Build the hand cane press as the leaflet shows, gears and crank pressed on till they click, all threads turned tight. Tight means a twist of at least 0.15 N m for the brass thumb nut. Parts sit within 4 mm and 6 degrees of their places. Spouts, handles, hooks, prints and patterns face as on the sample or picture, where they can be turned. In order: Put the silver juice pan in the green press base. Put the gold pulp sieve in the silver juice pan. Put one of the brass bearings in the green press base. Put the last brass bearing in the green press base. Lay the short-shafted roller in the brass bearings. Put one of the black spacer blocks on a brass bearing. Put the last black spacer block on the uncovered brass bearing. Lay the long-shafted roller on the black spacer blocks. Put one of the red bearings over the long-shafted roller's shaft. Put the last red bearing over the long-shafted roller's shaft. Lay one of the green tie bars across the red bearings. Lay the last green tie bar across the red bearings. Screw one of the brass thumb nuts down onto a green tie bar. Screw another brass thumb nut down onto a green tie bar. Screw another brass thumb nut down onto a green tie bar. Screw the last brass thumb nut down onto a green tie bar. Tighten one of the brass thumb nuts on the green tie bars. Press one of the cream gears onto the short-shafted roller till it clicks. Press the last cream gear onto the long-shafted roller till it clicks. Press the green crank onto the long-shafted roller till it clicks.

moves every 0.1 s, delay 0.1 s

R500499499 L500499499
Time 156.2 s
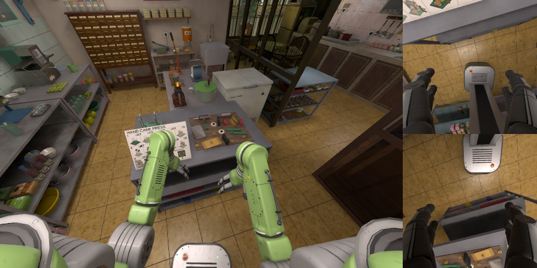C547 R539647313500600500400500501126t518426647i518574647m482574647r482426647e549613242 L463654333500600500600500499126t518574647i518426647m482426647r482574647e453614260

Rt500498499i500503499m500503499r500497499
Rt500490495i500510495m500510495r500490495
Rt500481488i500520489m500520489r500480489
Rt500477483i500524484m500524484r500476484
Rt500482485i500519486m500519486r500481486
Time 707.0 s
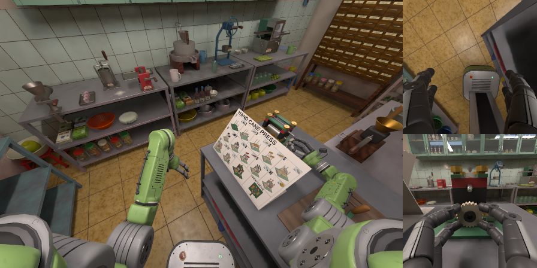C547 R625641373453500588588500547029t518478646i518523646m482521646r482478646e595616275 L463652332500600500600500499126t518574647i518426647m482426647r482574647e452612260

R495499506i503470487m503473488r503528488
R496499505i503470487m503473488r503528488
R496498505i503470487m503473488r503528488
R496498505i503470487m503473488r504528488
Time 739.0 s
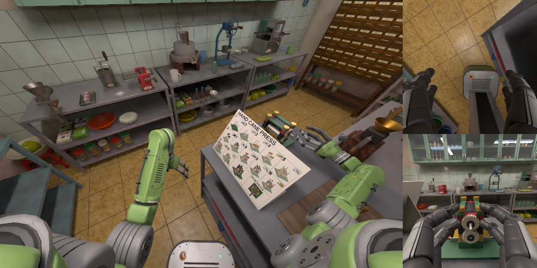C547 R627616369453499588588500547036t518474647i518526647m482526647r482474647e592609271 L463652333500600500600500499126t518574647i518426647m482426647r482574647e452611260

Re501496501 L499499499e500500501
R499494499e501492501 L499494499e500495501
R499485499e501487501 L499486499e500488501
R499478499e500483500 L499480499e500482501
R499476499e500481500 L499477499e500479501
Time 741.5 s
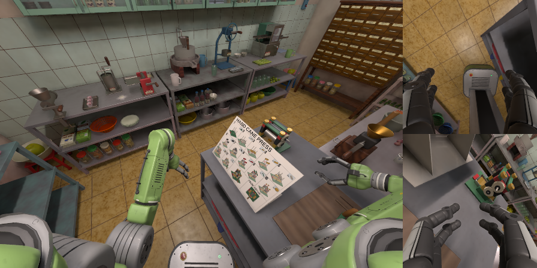C547 R636635327462568563525441577036t518474647i518526647m482526647r482474647e590608260 L463652333500600500600500499126t518574647i518426647m482426647r482574647e452612260

R509519450484480472500e488500494
R509521450481479474500e487498495
R509521449479479476500e483498496 Le500500500
R508519452479481480500e484502496
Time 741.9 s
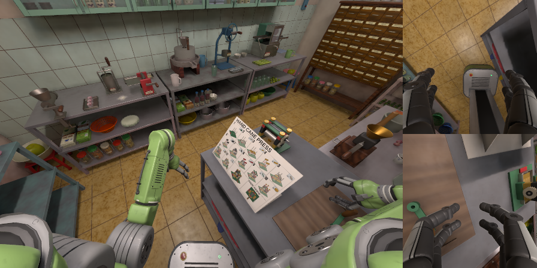C547 R641644307478589540484457589036t518474647i518526647m482526647r482474647e585610257 L463652333500600500600500499126t518574647i518426647m482426647r482574647e452612260

R507517458481483484500e486505497
R505514466483486488500e489506498
R504511473486489492500e492505499
R502507482490493495500e495504500
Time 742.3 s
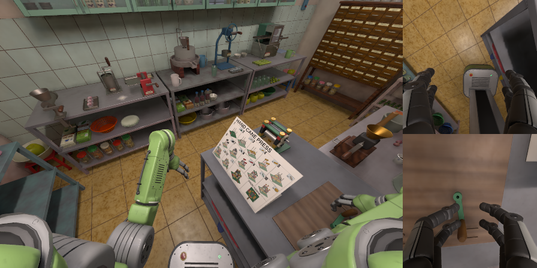C547 R645653287497600508453491588036t518474647i518526647m482526647r482474647e579611255 L463653333500600500600500499126t518574647i518426647m482426647r482574647e452613260

R501504489494496497500e497502500
R500502494e499501500
Re500500500
hold
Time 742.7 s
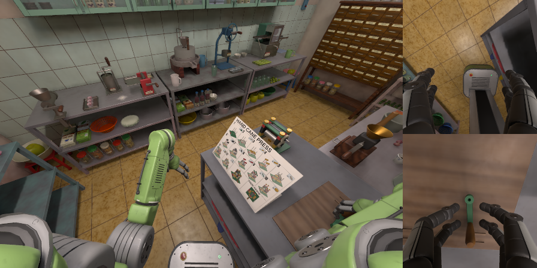C547 R646654283500600500448500586036t518474647i518526647m482526647r482474647e577612255 L463653333500600500600500499126t518574647i518426647m482426647r482574647e452612260

hold
hold
R499503499
R499508499
R500515499
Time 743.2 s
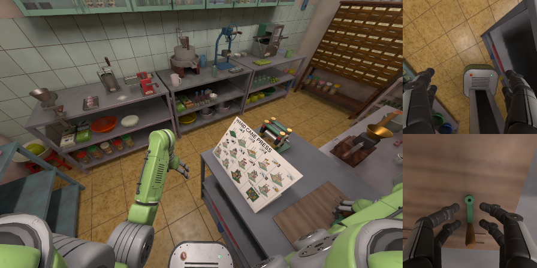C547 R646656283500600500448500586036t518474647i518526647m482526647r482474647e577613255 L463653333500600500600500499126t518574647i518426647m482426647r482574647e452612260

R500521499500500499500
R500522499
R499519499
R499514499
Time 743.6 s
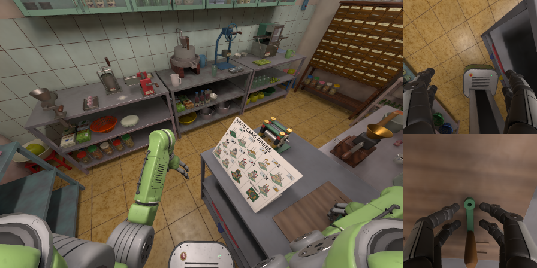C547 R647664283500600500448500586036t518474647i518526647m482526647r482474647e577618255 L463653333500600500600500499126t518574647i518426647m482426647r482574647e452612260

R499510499500500500500
hold
R499500499
hold
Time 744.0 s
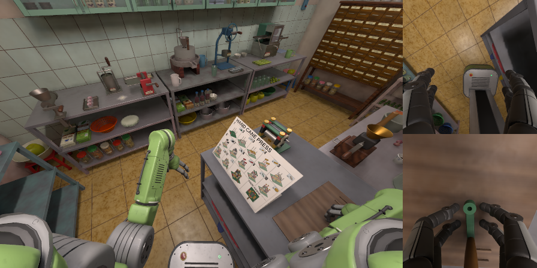C547 R647668283500600500448500586036t518474647i518526647m482526647r482474647e576620254 L463653333500600500600500499126t518574647i518426647m482426647r482574647e452612260

hold
Rt500506500i500494500m500494500r500506500
Rt500511500i500489500m500488500r500512500
Ri500491500m500491500r500509500
Rt500509497i500486495m500487495r500514495
Rt500519491i500471486m500473486r500528486
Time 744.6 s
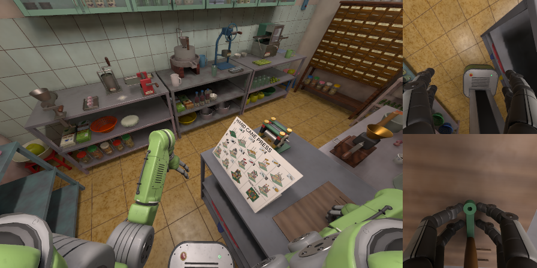C547 R646668283500600500448500586021t518482647i518519647m482517647r482483647e576620254 L463653333500600500600500499126t518574647i518426647m482426647r482574647e452612260

Rt500530483i500458473m500461475r500539475
R499497499t500531482i500456471m500461475r500538474
R499494499t500531481i500456470m500464476r500536476
R499488501500501501500
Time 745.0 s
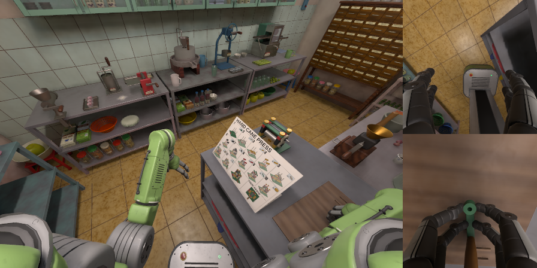C547 R647668283501600500448500586016t518484646i518516646m482511644r482489644e576620254 L463653333500600500600500499126t518574647i518426647m482426647r482574647e452612260

R499479505502501502500
R497477517506504504500
R495482533511508508500
R494486547514511512500
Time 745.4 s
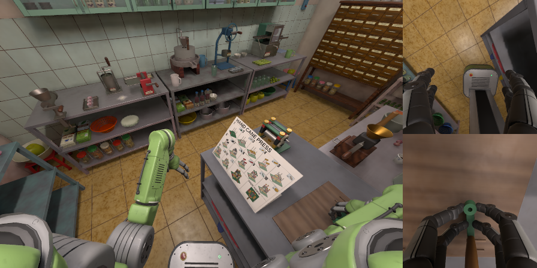C547 R646661286497600504451495587016t519485645i518517646m482511644r482490644e578615255 L463653333500600500600500499126t518574647i518426647m482426647r482574647e452612260

R494488555517514516500
R493489559518517520500
R492489560518519523500
R492489558518520526500
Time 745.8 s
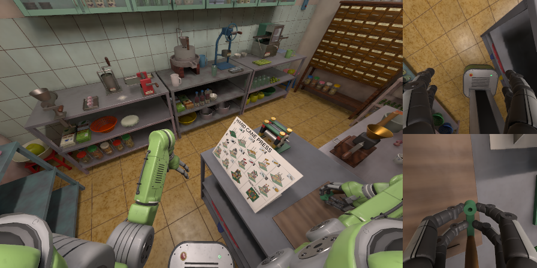C547 R643656306481595525469470590016t519485645i518517646m482511644r482490644e587606260 L463653333500600500600500499126t518574647i518426647m482426647r482574647e452612260

R491490554516520529500
R491492550514520531500e521502511 Le500499500
R491494546512520532500
R491495541511519533500
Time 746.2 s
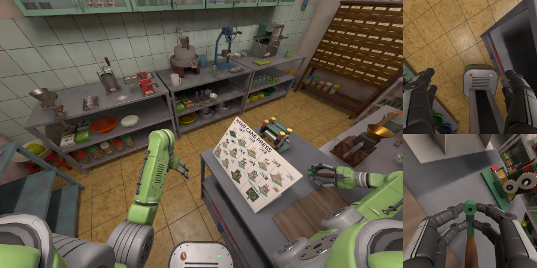C547 R638651335455570556519446582016t519485645i518517646m482511644r482490644e597602266 L463652333500600500600500499126t518574647i518426647m482426647r482574647e452612260

R491495537509518534500
R491497532507517535500
R491498528506516535500
R491499524506514534500i500455469m500464476r500535476
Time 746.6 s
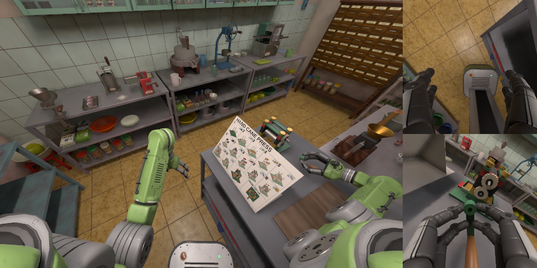C547 R634648352446535576564459565016t519485645i518517646m482511644r482490644e603602271 L463651333500600500600500499126t518574647i518426647m482426647r482574647e452611260

R491500520505513533500
R492501514503510528500
R494501508502506519500
R497499503502503510500
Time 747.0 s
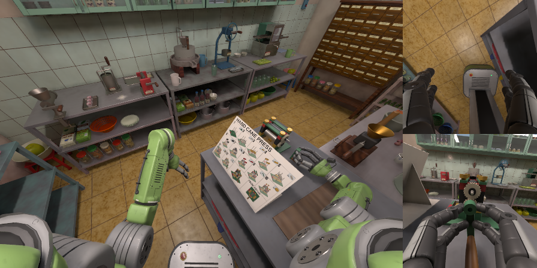C547 R631648361450508586585489551016t519485645i518517646m482511644r482490644e603607273 L463652333500600500600500499126t518574647i518426647m482426647r482574647e452611259

R498499501501502504500
hold
hold
hold
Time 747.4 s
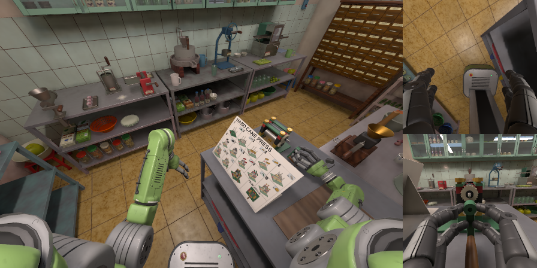C547 R631648363453499589589500547016t519485645i518517646m482511644r482490644e602609274 L463652333500600500600500499126t518574647i518426647m482426647r482574647e452611259

hold
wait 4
R497497502499500499500i500455468r500534477e496504500
R495495506497500498500e492506500
R492494510496500498500e489507500
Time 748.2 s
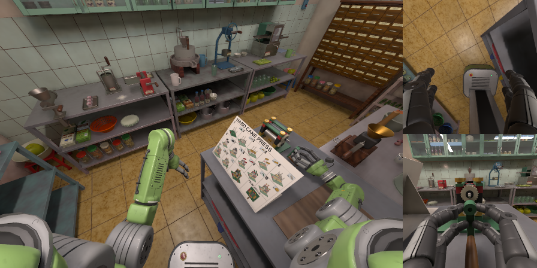C547 R630647363453501588588500547016t519485645i518517646m482511644r482490644e601609274 L463651333500600500600500499126t518574647i518426647m482426647r482574647e452611260

R491493512496500498500e488506501
R492494511496500498500e490505501
R493495509e492504502
R495497507499500499500e495505502 Le500499501
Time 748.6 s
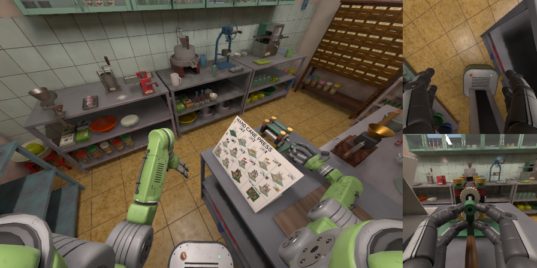C547 R627645369453508588588500547016t519485645i518517646m482511644r482490644e597611274 L463651333500600500600500499126t518574647i518426647m482426647r482574647e452611259

R496498506
R496498505
R496498505
R496498504
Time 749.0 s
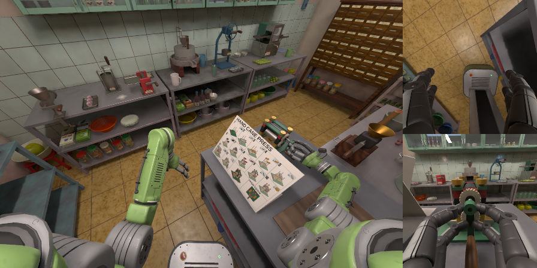C547 R626644372453509588588500547016t519485645i518517646m482511644r482490644e595612275 L463651332500600500600500499126t518574647i518426647m482426647r482574647e452610259

R497498503m501465477r501534478
R497498502
R497498502
hold
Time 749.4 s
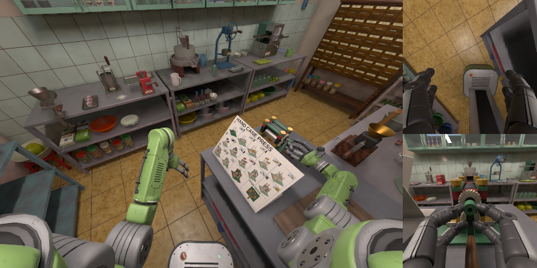C547 R625644373453508588588500547016t519485645i518517646m482511644r482490644e595612276 L463651332500600500600500499126t518574647i518426647m482426647r482574647e452610259

hold
hold
R498498501
R497498502
R497498503
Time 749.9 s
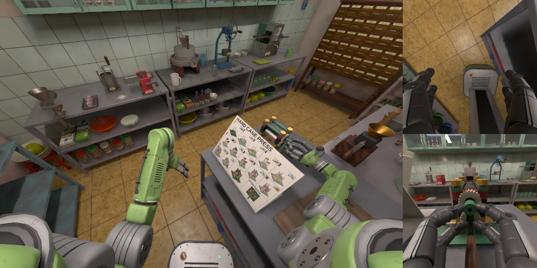C547 R624644374453509588588500547016t519485645i518517646m482511644r482490644e595612276 L463651332500600500600500499126t518574647i518426647m482426647r482574647e452610259

R496498504t499531481i501455467m501465477r501534478
R495498505
R495498506
R494498507500500500500
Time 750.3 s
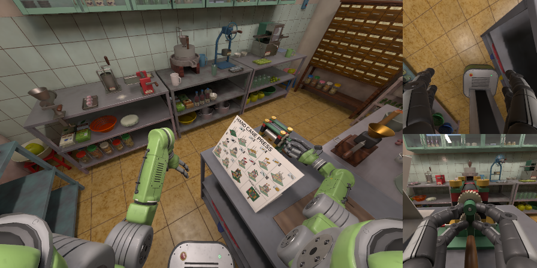C547 R623645376453509588588500547016t518485645i518516646m482511644r482490644e594612277 L463651333500600500600500499126t518574647i518426647m482426647r482574647e452610259

R494498508
R493498510
R492498511t501530482i500457471m500462473r500537473
hold
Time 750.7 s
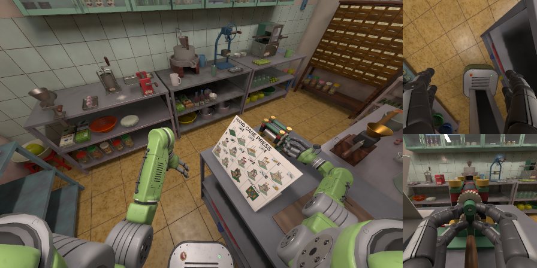C547 R623645378454509588589500547016t518484645i518516645m482511644r482490644e594612279 L463650333500600500600500499126t518574647i518426647m482426647r482574647e452610261

hold
R494498507
R495498505
R496498502
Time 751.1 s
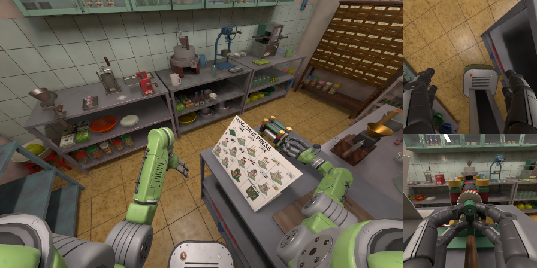C546 R622645378454509588589500546016t519485645i518516645m482511644r482490644e593612279 L463650333500600500600500499126t518574647i518426647m482426647r482574647e451610261

R498498499
R499498497
R499498496
R499498496
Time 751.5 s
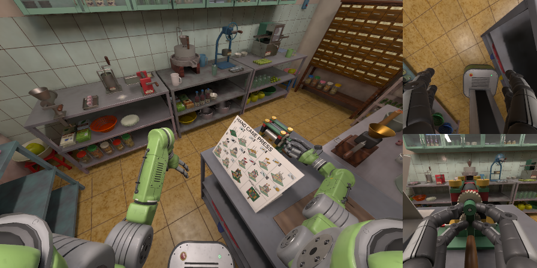C547 R624645375454509588589500546016t519485645i518516645m482511644r482490644e594612277 L463651333500600500600500499126t518574647i518426647m482426647r482574647e452610260

hold
hold
Rt499516493i500475489m500479489r500521489
Rt500501500i500499500m500499500r500501500
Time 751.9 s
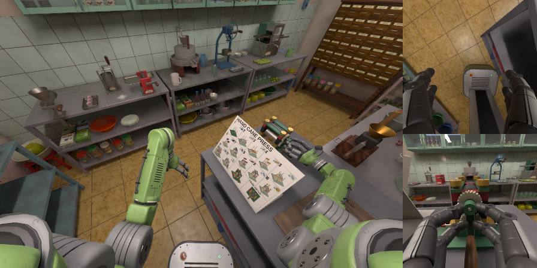C547 R624645375454509588589500547016t519485645i518516645m482511644r482490645e594612276 L463651332500600500600500499126t518574647i518426647m482426647r482574647e452610259

Rt500499500i500501500m500501500r500499500
Rt500499500i500501500m500502500r500498500
Rt500499499i500501499m500503500r500497500
Rt500498499i500501499m500504500r500496500
